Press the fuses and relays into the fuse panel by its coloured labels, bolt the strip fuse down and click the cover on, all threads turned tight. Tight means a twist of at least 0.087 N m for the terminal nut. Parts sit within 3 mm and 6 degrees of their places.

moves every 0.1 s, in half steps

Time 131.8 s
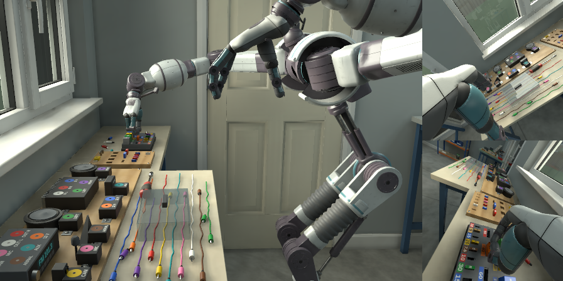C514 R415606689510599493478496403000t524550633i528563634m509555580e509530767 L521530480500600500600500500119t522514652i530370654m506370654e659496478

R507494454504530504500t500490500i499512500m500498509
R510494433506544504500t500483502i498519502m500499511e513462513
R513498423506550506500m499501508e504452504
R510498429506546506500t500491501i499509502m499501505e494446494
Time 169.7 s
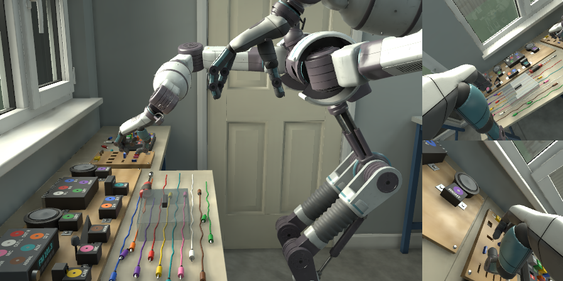C514 R425607621494597522400494502011t525536634i526581636m509554592e476523715 L521530480500600500600500500119t522514652i530370654m506370654e659496478

R499498510464500498500e529524580
R500500506480500499500
R500500502492500500500
hold
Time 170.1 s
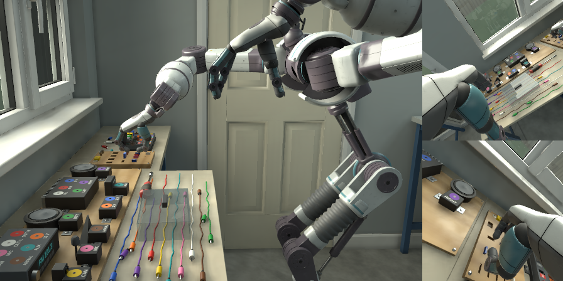C514 R425607622495599509400495502011t525536634i526581636m509554593e480526726 L521530480500600500600500500119t522514652i530370654m506370654e659496478

hold
hold
hold
hold
R500502502
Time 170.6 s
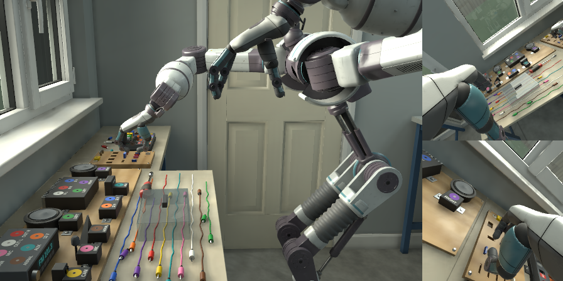C514 R425607622495599509400495502011t525536634i526581636m509554593e480526726 L521530480500600500600500500119t522514652i530370654m506370654e659496478

hold
hold
hold
R500516500t500500499i500499499
R500534500t500502499i501497499m500500499
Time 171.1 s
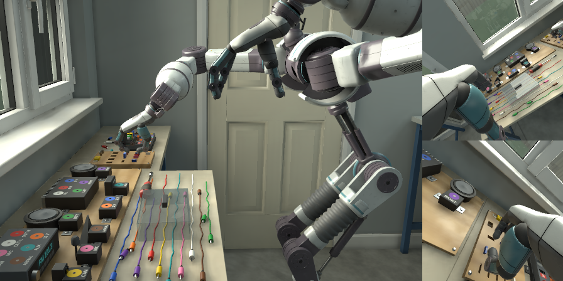C514 R425608622495599509400495502011t525536634i526580635m509554593e480527726 L521530479500600500600500500119t522514652i530370654m506370654e659496478

R500540500t499501500i500499500m500500501
R500534500t500501500i500499500m499500500e498516494
R500520500t500503499i500498499m500500498e498508494
Rt500499500i499500500m500500501e500502500
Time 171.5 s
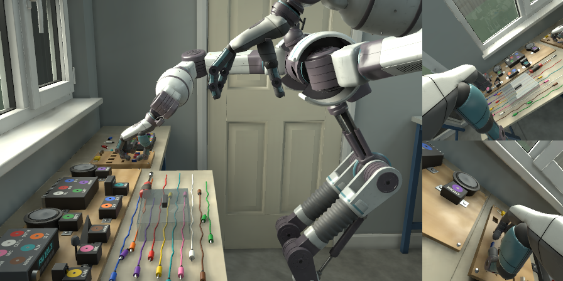C514 R425615622495599510400495503009t524537633i526579635m508554592e480531725 L521530479500600500600500500119t522514652i530370654m506370654e659496478

Rt500500501i500501500m500500501
R500500500t500499501
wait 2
R500500498
hold
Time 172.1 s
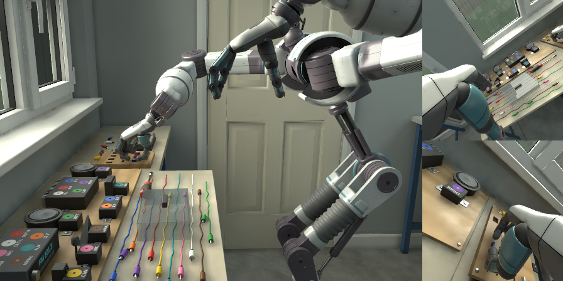C514 R425615622495599509400495502009t524537633i526579635m508554593e480531725 L521530479500600500600500500119t522514652i530370654m506370654e659496478

hold
hold
Rt500504500i500497501
R500500502t500505500i500496501
Rt500505500i501495501
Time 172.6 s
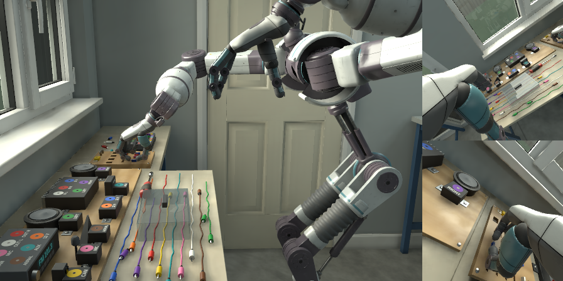C514 R425615622495599509400495502005t524540634i526577636m508554593e480531725 L521530479500600500600500500119t522514652i530370654m506370654e659496478

R500500502t500499500i501494500
R498500504i501494500
Ri500497499
R500502504t500504498i500497498m500500499
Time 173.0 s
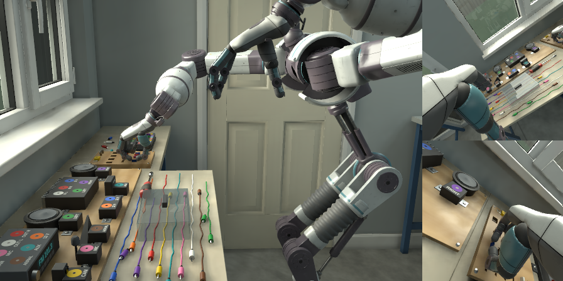C514 R425615623495599509400495502004t524538634i527572636m508554593e480531726 L521530479500600500600500500119t522514652i530370654m506370654e659496478

Rm500500497
R502496502t500506498i500497498m500499496
R500490500i501496498m500500496
R500482500t501506498i501495498m500500496
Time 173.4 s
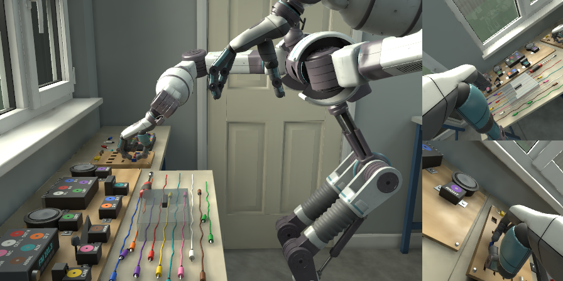C514 R425614623495599509400495502003t524540633i527573636m508554589e480530726 L521530479500600500600500500119t522514652i530370654m506370654e659496478

R500476502t501506498i501494497m500500496
R500460508m500500496e505474514
R501446520i501495498m500500496e510464525
R501454554m500500496e525468552
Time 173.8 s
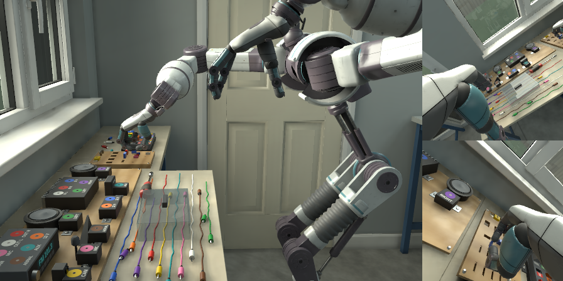C514 R425605626495599509400495502003t524540633i527573636m508554584e481525729 L521530479500600500600500500119t522514652i530370654m506370654e659496478

R503474586m501500496e539480575
R503490606m501500497e552490591
R503498610m500501497e558494592
R501500612e564494592
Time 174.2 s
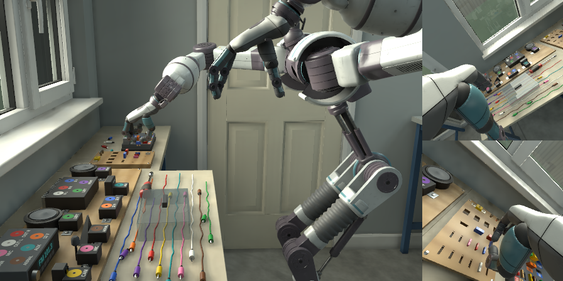C514 R425603649495599509400495502003t524540633i527573636m509555580e492522747 L521530480500600500600500500119t522514652i530370654m506370654e659496478

R501500610i501494497e569496588
R503500610i501495497m500501499e571494583
R503500610i501494497e572496575
R503500608i501495497e574500571
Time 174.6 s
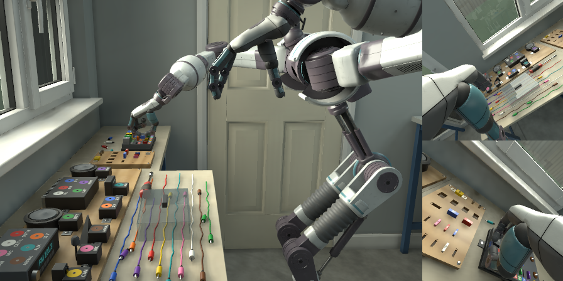C514 R426603673495599509400495502003t524540633i527573636m509556579e507522765 L521530479500600500600500500119t522514652i530370654m506370654e659496478

R502502598i501494497e567500558
R502512568t501507497i501493496
R500520534t501508497i501492496
R499516512500500500500t501509496
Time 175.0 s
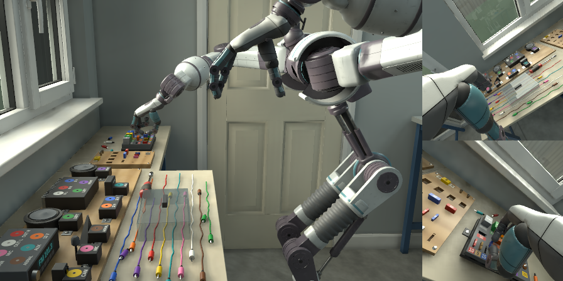C514 R426605685495599509400495502003t524540634i527572636m509556579e517523774 L521530480500600500600500500119t522514652i530370654m506370654e659496478

Rt500506497i501494497
Rt500505498i501495498
hold
R500502500t501505498
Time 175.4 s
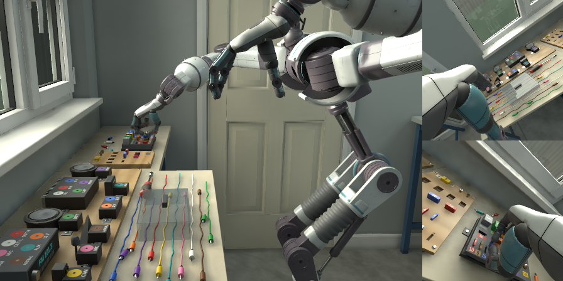C514 R426606685495599509400495502003t524540634i527573636m509556578e517523774 L521530480500600500600500500119t522514652i530370654m506370654e659496478

R500510500i501495497
R500520500
R500520500
R500514500
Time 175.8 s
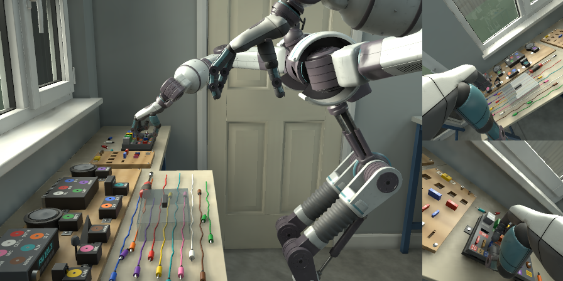C514 R426609685495599509400495502003t524540634i527572636m509556578e517525774 L521530479500600500600500500119t522514652i530370654m506370654e659496478

hold
hold
hold
R500502502
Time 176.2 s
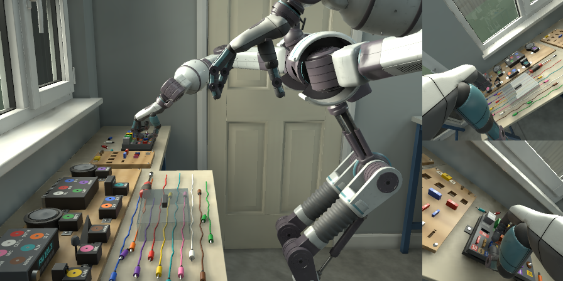C514 R426609685495599509400495502003t524540634i527572636m509556578e517525773 L521530479500600500600500500119t522514652i530370654m506370654e659496478

R500500504
R500500504t501506497i501494497
R500502504t501507497
hold
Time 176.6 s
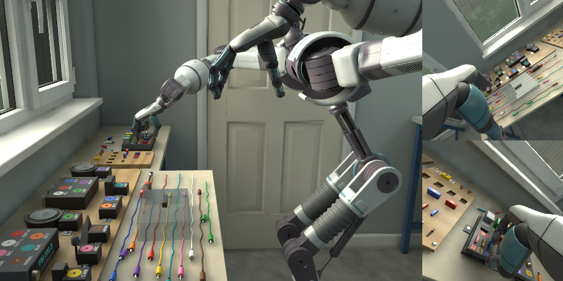C514 R426609686495599509400495502003t524540634i527572636m509556578e517525774 L521530479500600500600500500119t522514652i530370654m506370654e659496478

Ri501493497
Rt501508497
Ri502492496
Rt501511495i502490495
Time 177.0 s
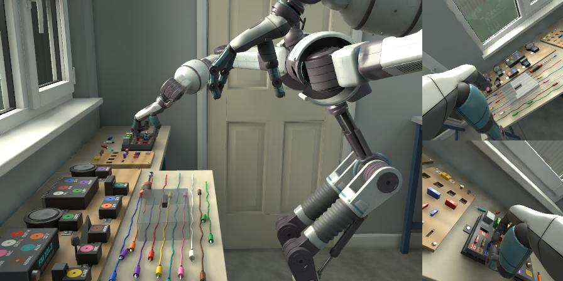C514 R426609686495599509400495502003t524540634i527572636m509556578e517525774 L521530479500600500600500500119t522514652i530370654m506370654e659496478

R500504502t501514493i502487493
R500508502
R500512500t502515493i503486493
R500514500
